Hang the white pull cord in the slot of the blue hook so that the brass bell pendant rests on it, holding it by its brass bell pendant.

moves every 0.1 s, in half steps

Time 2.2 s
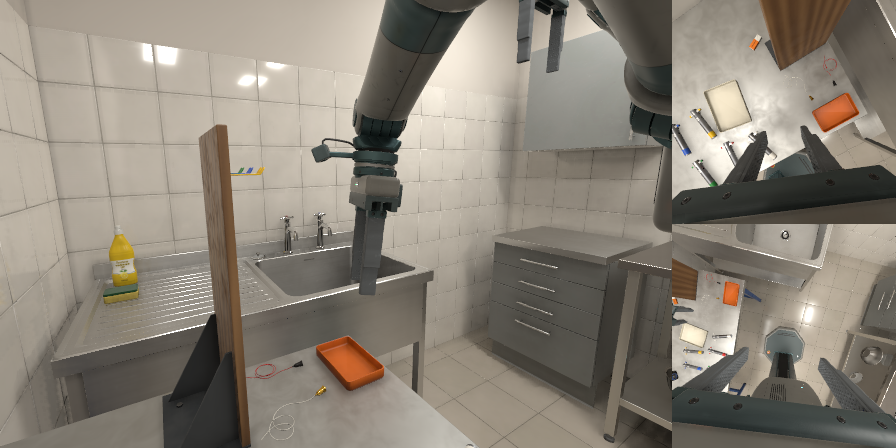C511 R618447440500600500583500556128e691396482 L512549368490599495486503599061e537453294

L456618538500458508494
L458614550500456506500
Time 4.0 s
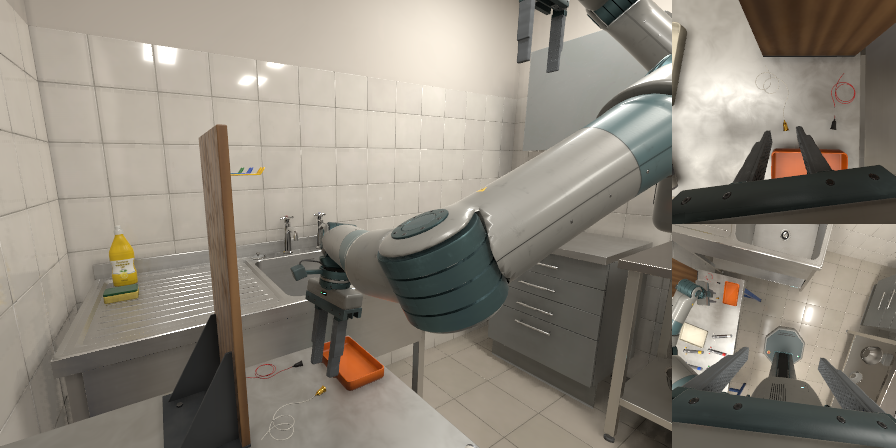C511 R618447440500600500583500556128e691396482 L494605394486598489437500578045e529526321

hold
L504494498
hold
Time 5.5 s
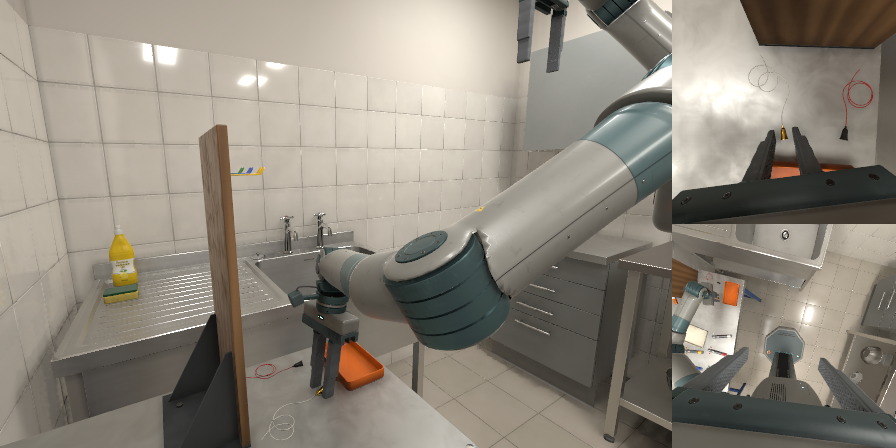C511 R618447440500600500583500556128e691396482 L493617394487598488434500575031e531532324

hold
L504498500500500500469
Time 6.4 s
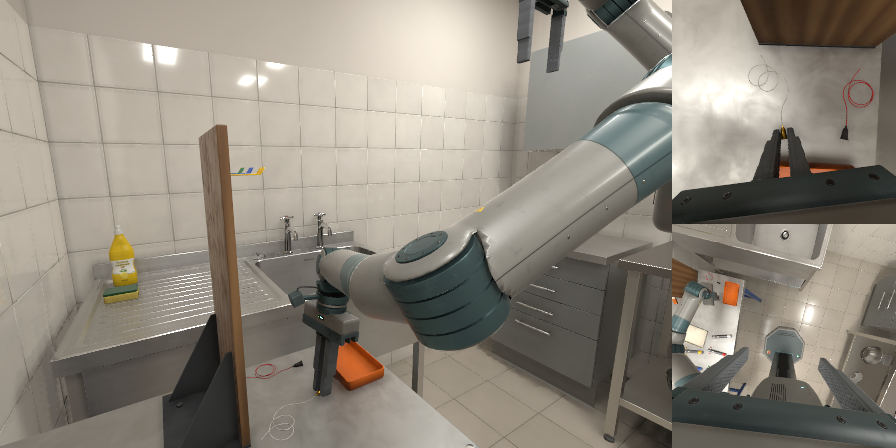C511 R618447440500600500583500556128e691396482 L493617394487598488434501575013e531532324

L498424500502504502500
L498402502
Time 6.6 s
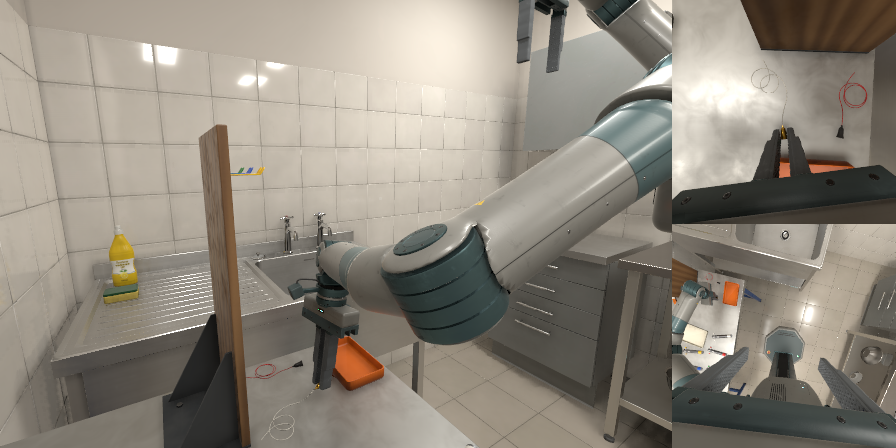C511 R618447440500600500583500556128e691396482 L493612394487598489435500576013e530529323

L494384502500506500500
L492374502500506498500
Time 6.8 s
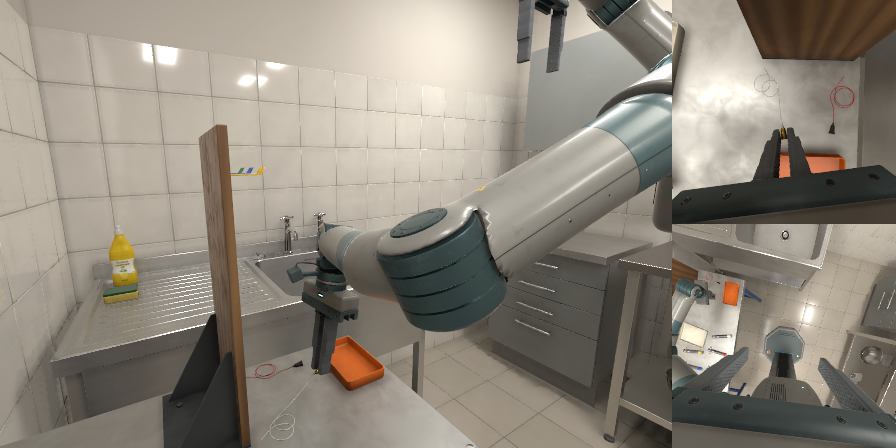C511 R618447440500600500583500556128e691396482 L492603394486598489436499577013e528524321

L488368502498508498500
L484362502500508500500
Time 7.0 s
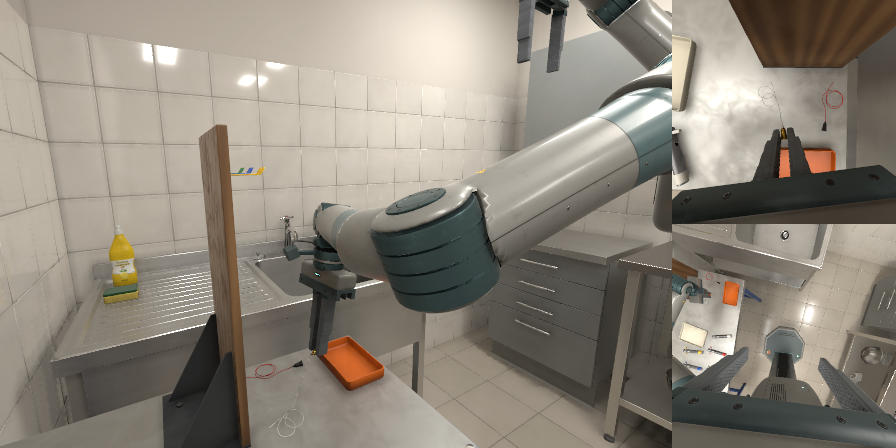C511 R618447440500600500583500556128e691396482 L491592394486598490438499578013e526519320

L482360504500508500500e482458508
L482358504500506500500
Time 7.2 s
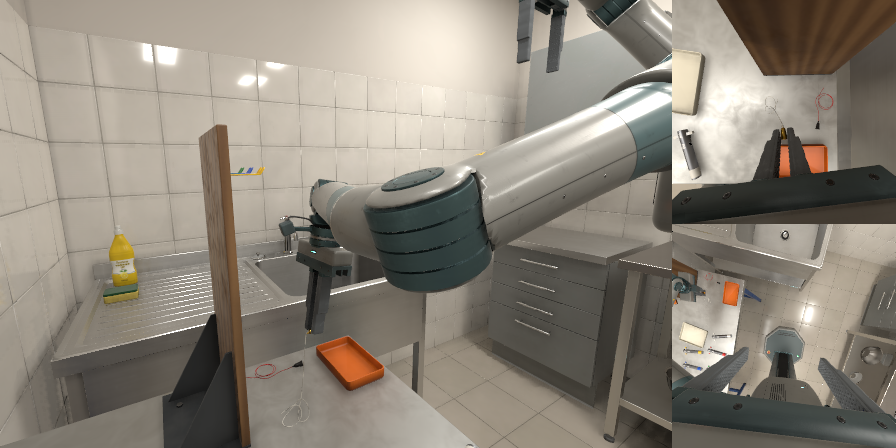C511 R618447440500600500583500556128e691396482 L489580395486598490440499580013e525515320

L482360504500506500500
L482360504498508500500e476444520
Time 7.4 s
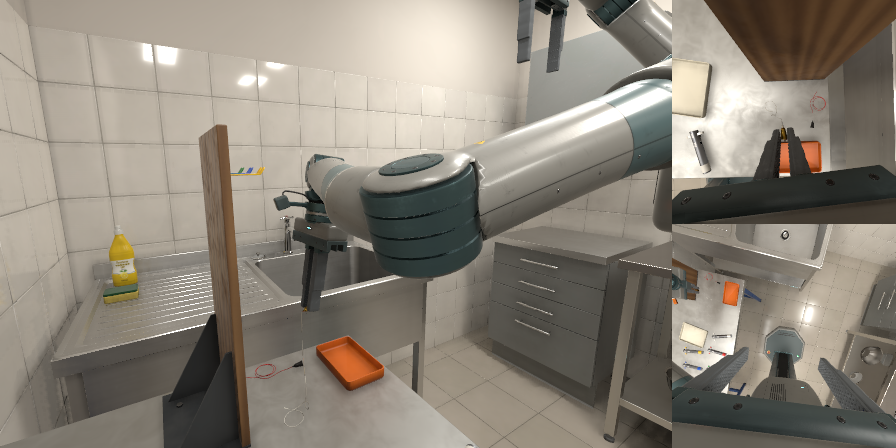C511 R618447440500600500583500556128e691396482 L487568395486599490441499581013e523511321

L482360504498508500500e474428520
L480360504500508500500e474418522
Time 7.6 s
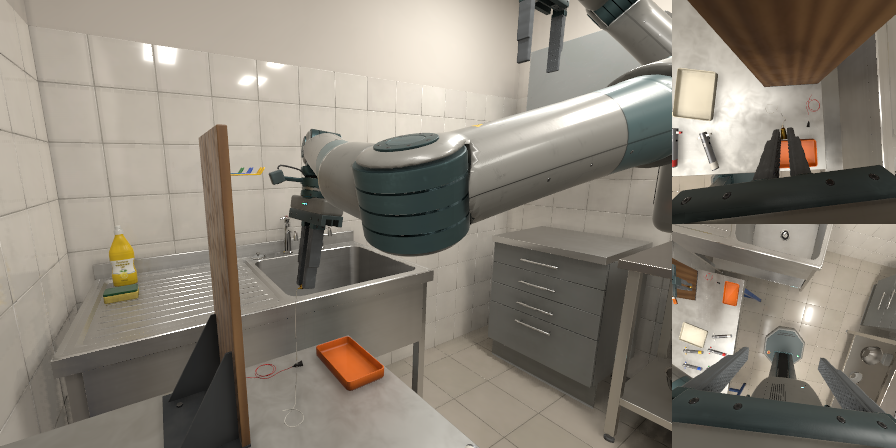C511 R618447440500600500583500556128e691397482 L485557396485598490443500582013e521506323

L480358504500506500500e480420516
L482360504500506500500e482426522
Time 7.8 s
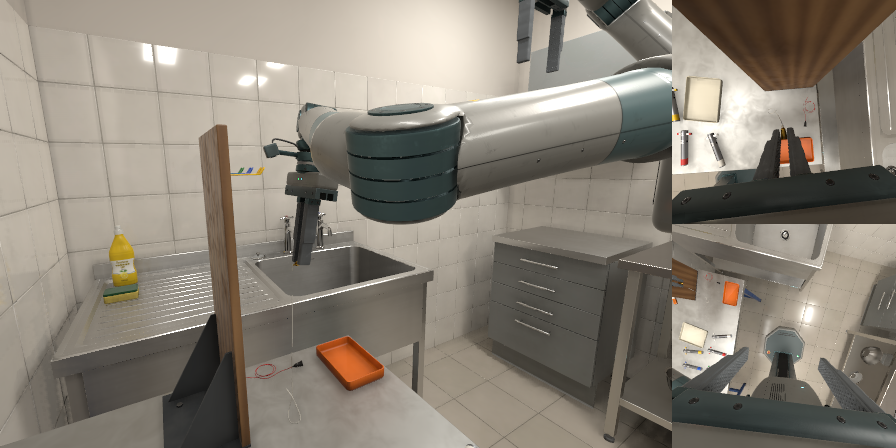C511 R618447440500600500583500556128e691396482 L483545396485598491445500584013e519498324

L482358502500506500500e484426524
L482362502500508500500e484430532
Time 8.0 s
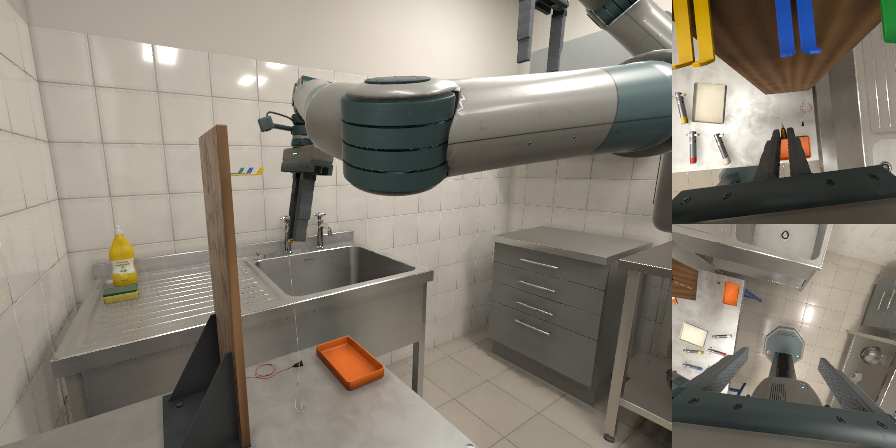C511 R618447440500600500583500556128e691396482 L482533396485598491446500584013e518492326

L484376502e488434526
Re494502500 L488392504500506500500e492432522
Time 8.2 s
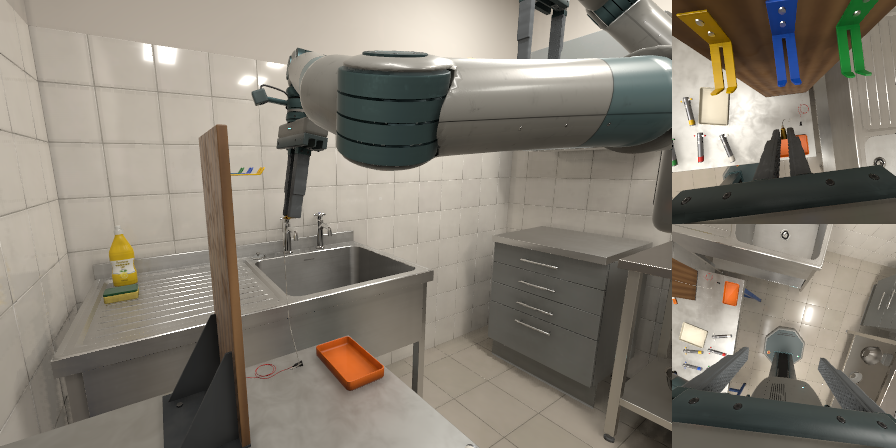C511 R618447440500600500583500556128e691396482 L480522397485599491448500586013e517486328

Re496500500 L488406502e496428516
L486410500500504502500e498426516
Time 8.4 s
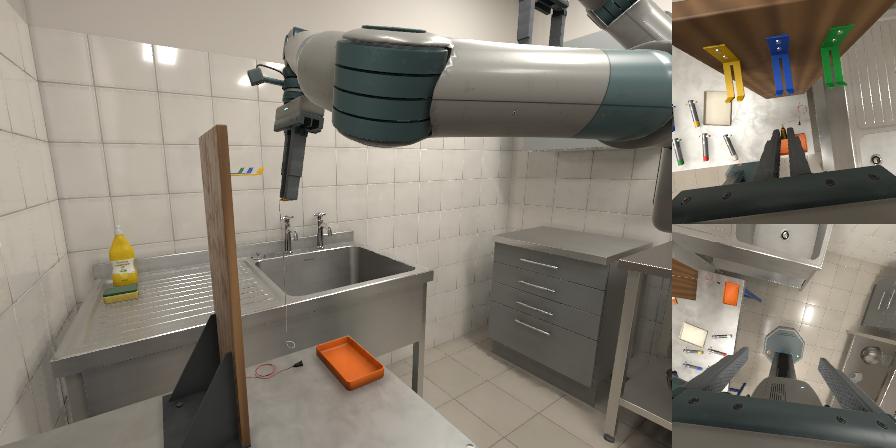C511 R618447440500600500583500556128e691396482 L479514397485599491450500586013e516480329

L484414498e502428510
L482420494e502434512
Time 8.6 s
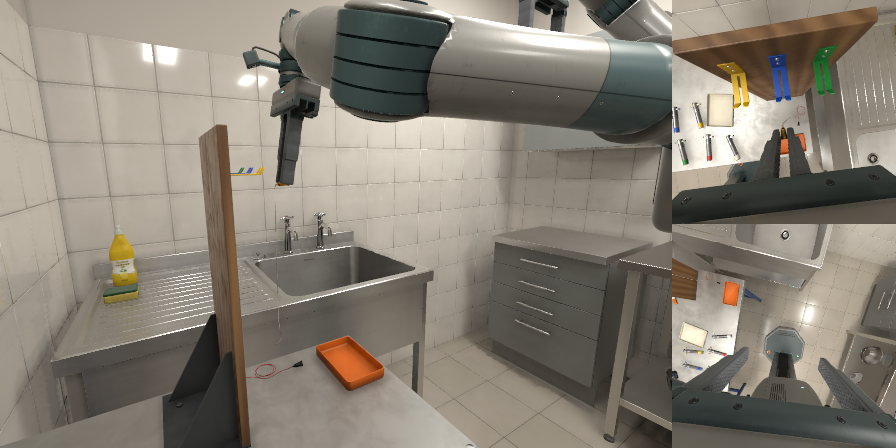C511 R618447440500600500583500556128e691396481 L477507397485599491450500587013e516474330

L478430492e504442510
L478448490e502458512
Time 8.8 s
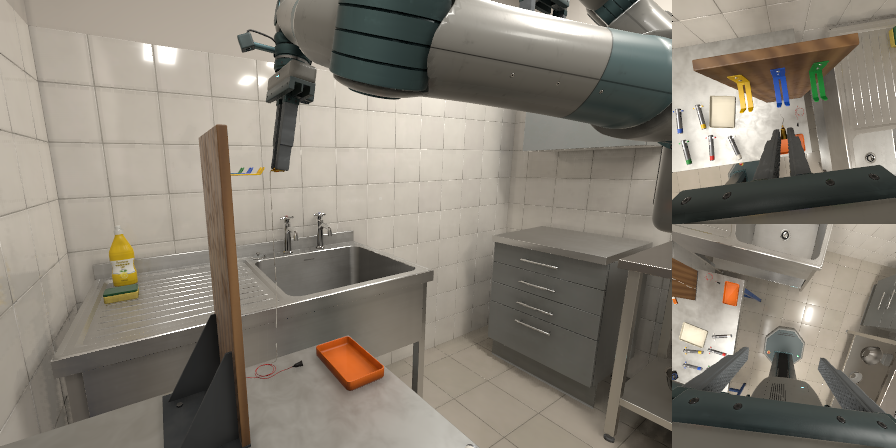C511 R618447440500600500583500556128e691396481 L475501396485599492450500587013e517469331

L482466490e502474508
L490482490
